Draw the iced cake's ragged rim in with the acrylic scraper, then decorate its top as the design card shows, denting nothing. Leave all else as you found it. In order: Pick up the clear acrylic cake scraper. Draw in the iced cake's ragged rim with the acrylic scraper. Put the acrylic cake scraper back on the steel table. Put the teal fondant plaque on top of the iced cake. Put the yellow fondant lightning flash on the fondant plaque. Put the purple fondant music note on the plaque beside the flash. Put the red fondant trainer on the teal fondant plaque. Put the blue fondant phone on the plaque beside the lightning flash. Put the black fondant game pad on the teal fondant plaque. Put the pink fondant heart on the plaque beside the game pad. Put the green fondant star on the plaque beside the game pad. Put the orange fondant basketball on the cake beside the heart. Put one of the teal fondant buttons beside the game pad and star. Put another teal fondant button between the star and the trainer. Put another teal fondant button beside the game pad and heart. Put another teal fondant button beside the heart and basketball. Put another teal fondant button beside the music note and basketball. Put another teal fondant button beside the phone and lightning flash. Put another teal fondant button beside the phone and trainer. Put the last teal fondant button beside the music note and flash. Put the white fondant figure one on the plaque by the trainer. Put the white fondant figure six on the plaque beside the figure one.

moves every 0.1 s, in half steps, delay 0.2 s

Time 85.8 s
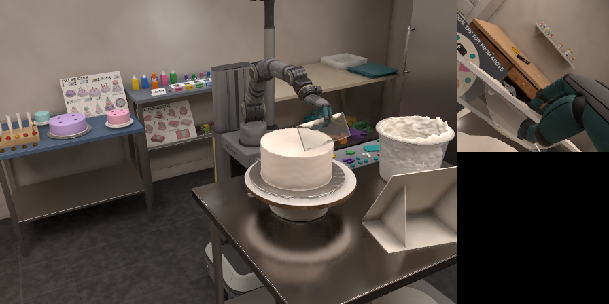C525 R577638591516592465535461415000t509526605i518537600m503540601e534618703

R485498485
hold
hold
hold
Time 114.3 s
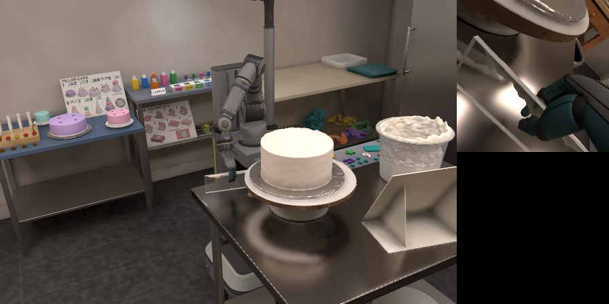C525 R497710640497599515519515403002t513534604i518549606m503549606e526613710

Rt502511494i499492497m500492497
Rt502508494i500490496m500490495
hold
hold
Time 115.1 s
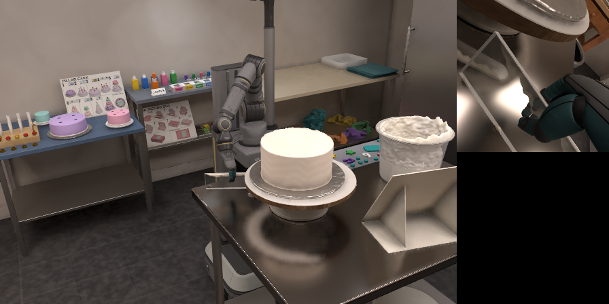C525 R497710640497599515519515403000t515535603i517549605m504546605e526613710

R496486509500488500500
R494484513500474500500
R493476516500462500500
R493468516500456500500
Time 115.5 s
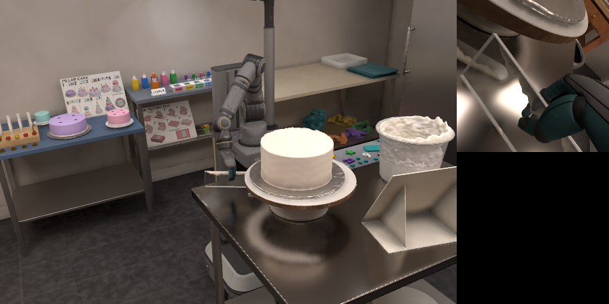C525 R497709641497599515522515404000t515535603i517549605m504546605e526613711

R495462515502454500500
R494458511502454502500
R497458507502458500500
R498460502500462500500
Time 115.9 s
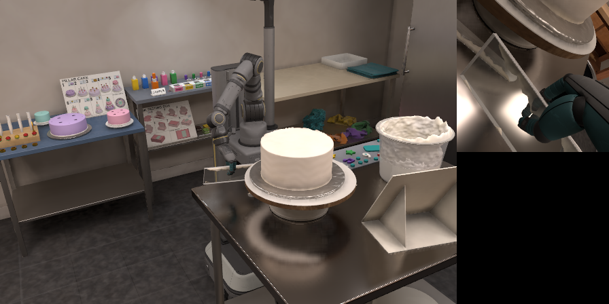C525 R495703644493599514547515413000t515535603i517549605m504546605e524612712

R500472502500474500500
hold
hold
hold
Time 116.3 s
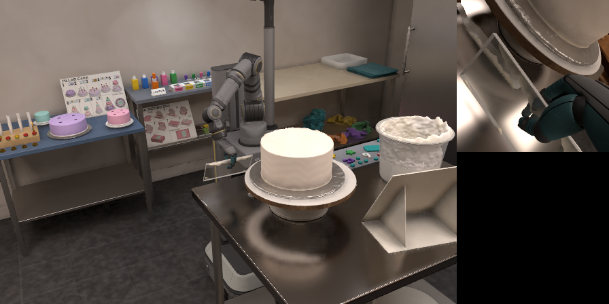C525 R495697645490599512564516425000t515535603i517549605m504546605e523612713

R502478498495496497500
R506452497488488492500
R507416495479480486500
R509394494471474479500
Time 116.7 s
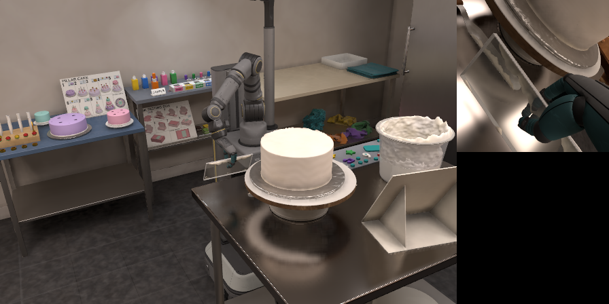C525 R495695644490599510565514426000t515535603i517549605m504546605e523612713

R509374494466468474500
R509362492463464468500
R509354492463462467500
R510354490464462462500
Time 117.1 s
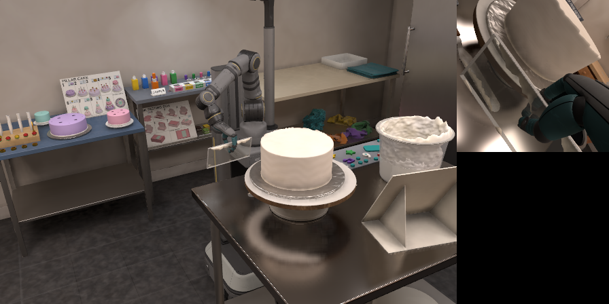C525 R497676643502600492577493437000t515535603i517549605m504546605e521610719

R519358482468462459500
R531368471471462457500
R550396455475462458500
R568430442478464460500
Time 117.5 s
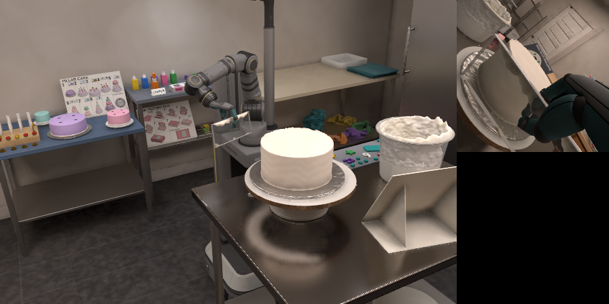C525 R500650641528593475584464460000t515534603i517548605m504546604e518611717

R575470436482470463500e494534436
R574496439485474466500
R559512450491480473500
R545514461492484479500
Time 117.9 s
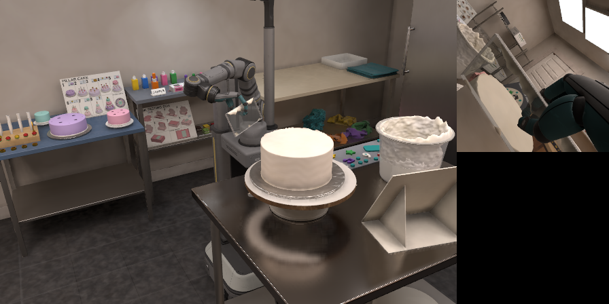C525 R512638631554580472579441484000t515534603i517548605m504546604e515616707

R524510477495492487500
hold
hold
hold
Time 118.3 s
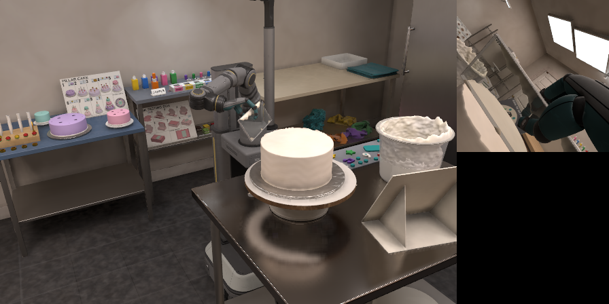C525 R520640625565571474573432493000t515534603i517548605m504546604e515621699

R500510498497496496500e489504498
R500522498493494495500e485508495
R503528495493494495500e487508494
R509526494e493504497
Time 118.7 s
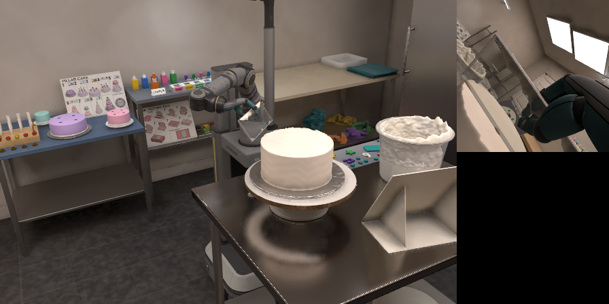C525 R520641624566570474572431495000t515534603i517548605m504546604e514621699

R511520494
R511518496
R513514495
R519510492
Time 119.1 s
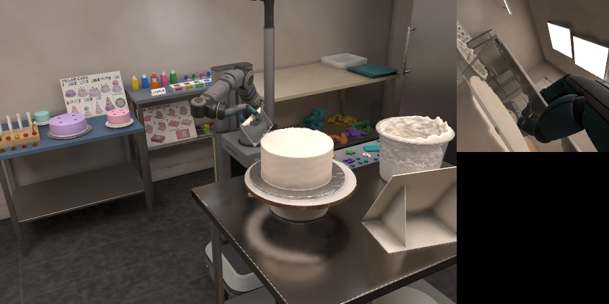C525 R521645624568569473571429498000t515534603i517548605m504546604e512622698

R524506489
R530502486
R538502484
R543500481
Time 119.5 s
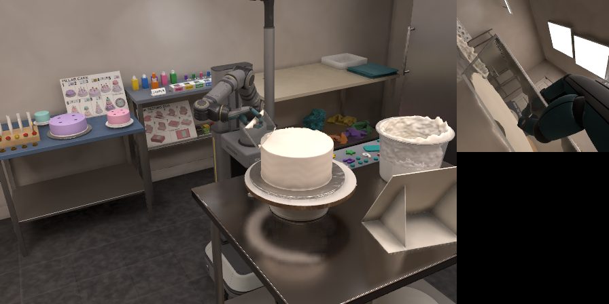C525 R525647622568569473571429498000t515534603i517548605m504545604e513622698

R545500481
R543498481
R537488482
R529478490
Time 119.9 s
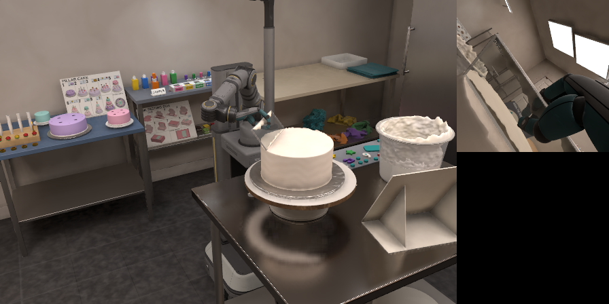C525 R532648619568569474571429498000t515534603i517548605m504545604e516622698

R504474509500506500500
R479478531500514500500
R455484554500522500500
R447488563500526500500
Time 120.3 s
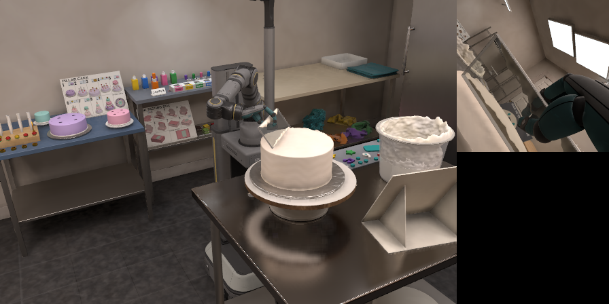C525 R536645618567569473571429497000t515534603i517548605m504545604e517621698

R447492563500524500500
R455500554500520500500
R476510531500512500500
R496518509
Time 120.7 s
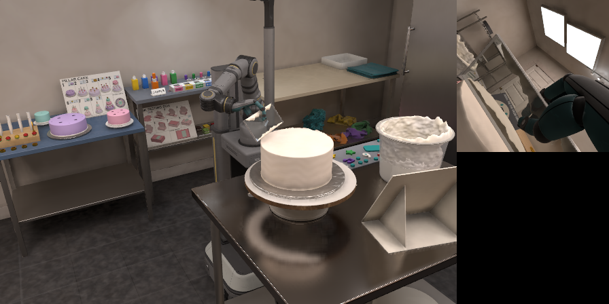C525 R527643629563568462569429486000t515534603i517548605m504545604e518614711

R507520495502502502500
R510518490502500502500
R512512489
R516510489
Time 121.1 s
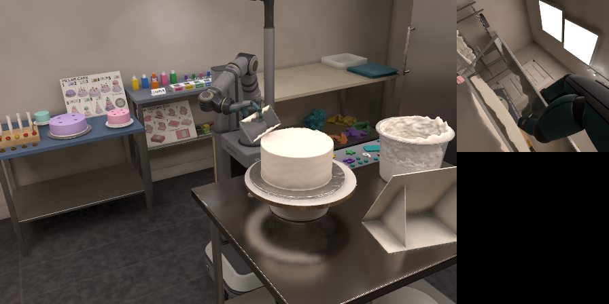C525 R525646631561569460569429483000t515534603i517548605m504545604e518612715

R523506483
R527504480
R534502475
R537500472
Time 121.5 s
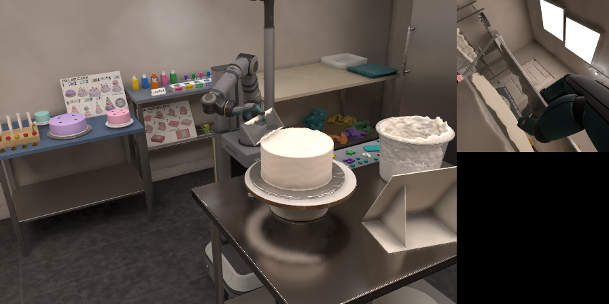C525 R528647629561569460569430483000t515534603i517548605m504545604e519612713

R541500472
R540498474
R532490477
R525480481
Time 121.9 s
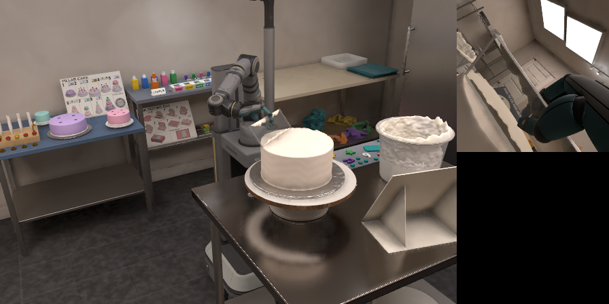C525 R535648624561569461569430483000t515534603i517548605m504545604e520613712

R516480487
hold
R502496498
R500498500
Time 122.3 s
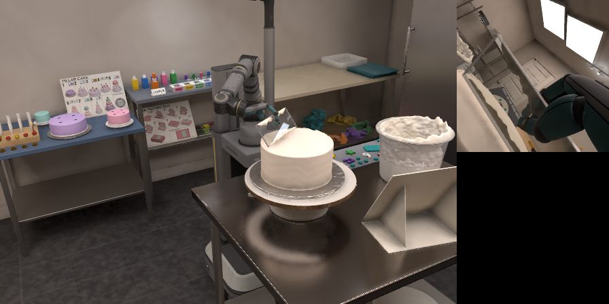C525 R539645621561569461569430483000t516534603i517548605m504545604e521613711

hold
R499498504500502500500
R497492525500514500500
R494488552500528500500
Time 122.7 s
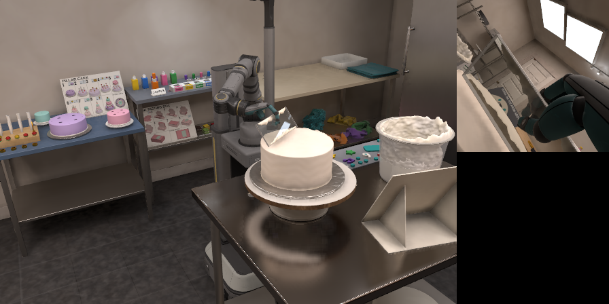C525 R539645621561569460569430483000t516534603i517548605m504545604e521613711

R492484583498542500500
R493486599500550500500
R492492595500548500500
R495500580502542500500
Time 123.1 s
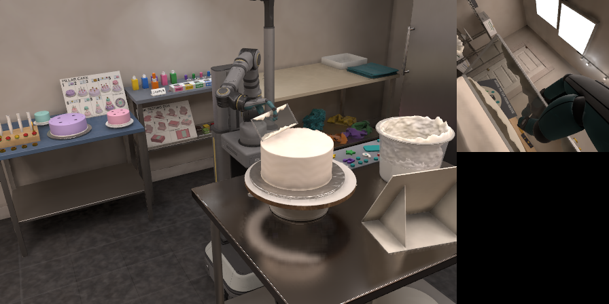C525 R538643630553569450565429472000t516534603i517548605m504545604e522609724

R499512545500526502500
R505520513
R504522491
R505518485502500500500
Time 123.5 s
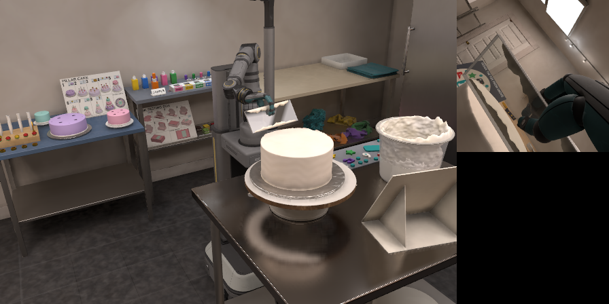C525 R537643643539568439556429457000t516534603i517548605m504545604e525609751

R507514484
R511510482
R514506477
R517504470
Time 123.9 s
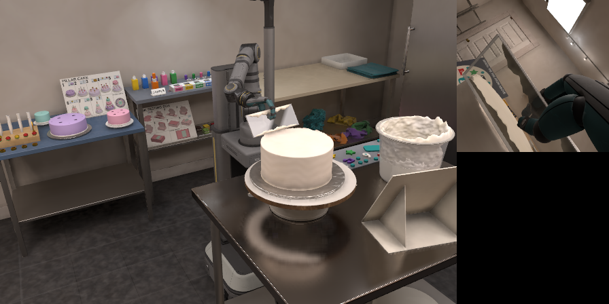C525 R538647641539569439556430456000t516534603i517548605m504545604e525608750

R521502463
R524502459
R524500457
R524498459
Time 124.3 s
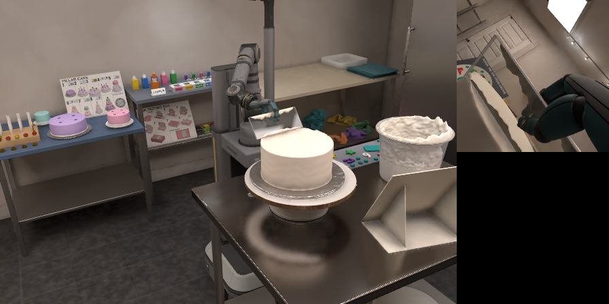C525 R541648635539569439556430457000t516534603i517548605m504545604e524608745

R521488463
R515478473
R500476500
R483480528
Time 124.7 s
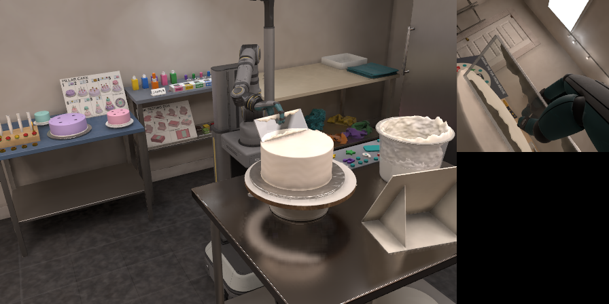C525 R545647628539569439556430456000t516534603i517548605m504545604e524607739

R466482556
R458486567
R460492565
R466500554
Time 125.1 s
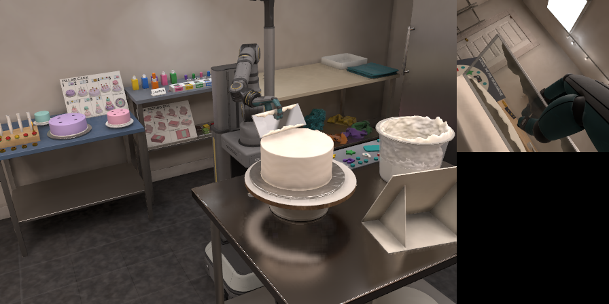C525 R542643634539569439556430456000t516534603i517548605m504545604e524607743

R481510530
R495518507
R504522491
R506518487
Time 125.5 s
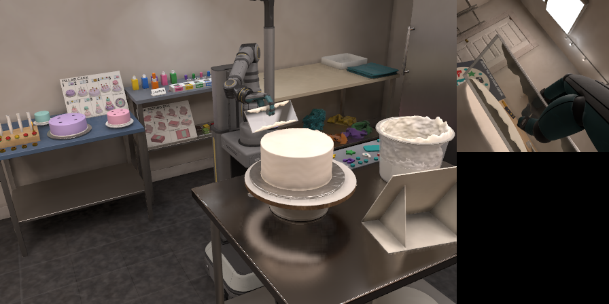C525 R537644643539569439556429457000t516534603i517548605m504545604e525609752

R507514484
R511512482
R513508475
R517504470
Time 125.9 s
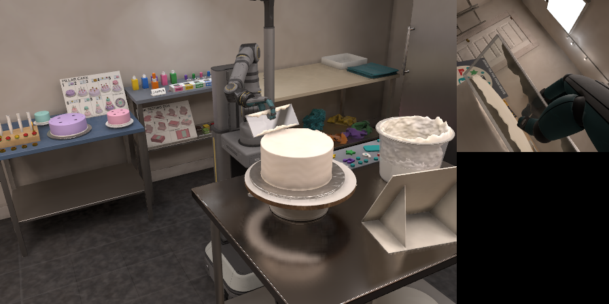C525 R538647641539569439556430457000t516534603i517548605m504545604e524608750

R519500464
R524502459
R526500456
R524498459
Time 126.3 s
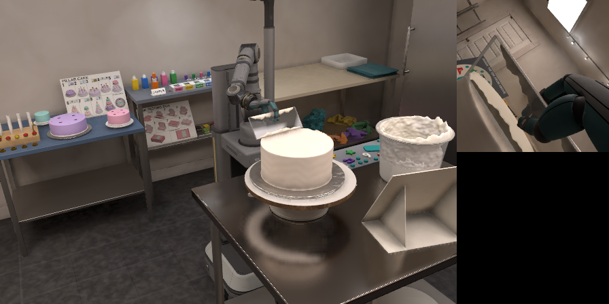C525 R541648635539569439556430456000t516534603i517548605m504545604e524608745

R520488466
R517480472
R509480482
hold
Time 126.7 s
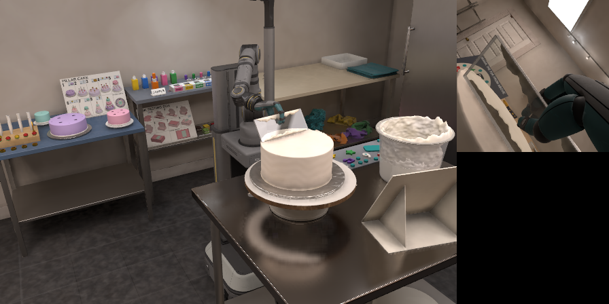C525 R545647629539569439556430456000t516534603i517548605m504545604e524607739

hold
hold
R517486505502498502500
R539474511507494505500
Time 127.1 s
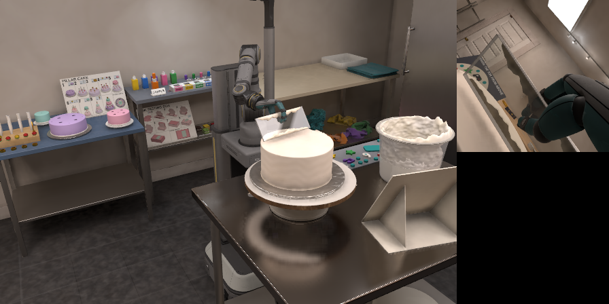C525 R546645627539569439556430456000t516534603i517548605m504545604e524607738

R569458519512488508500
R591450525514482511500
R610450533517480513500
R624456541519478515500
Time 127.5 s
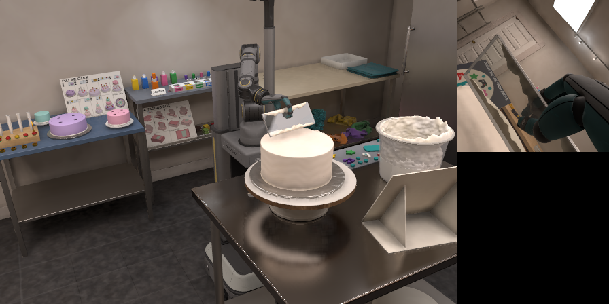C525 R554640629540573444560434456000t516534603i517548605m504545604e524607740

R632470548521476514500
R634484551519476515500
R635502555519474515500
R634514557518476517500
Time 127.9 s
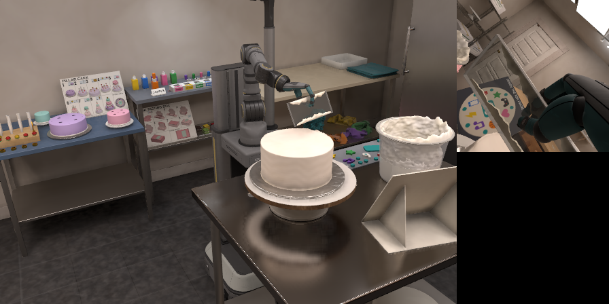C525 R576634637539582459572445458000t516534603i517548605m504545604e525607742

R632524560518474517500
R632530560517476515500
R632532560515476515500
R632532558513476516500
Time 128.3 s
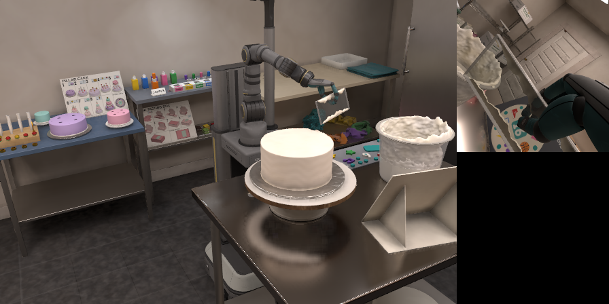C525 R599637648535590474583457464000t516534603i517548605m504545604e527607739

R631530556511480512500
R631532554506486509500
R630530552
R626530549
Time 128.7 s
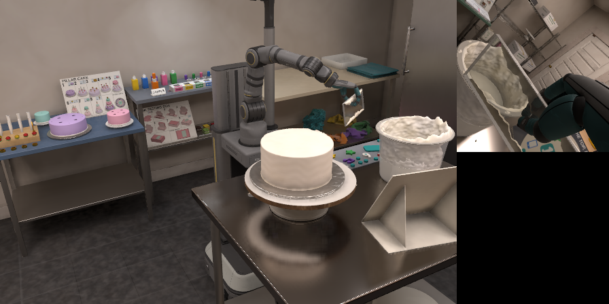C525 R623643658529595486591468473000t516534603i517548605m504545604e532608729

R614526541497500496500
R600524533
R582518525497500494500
R565514518497500496500
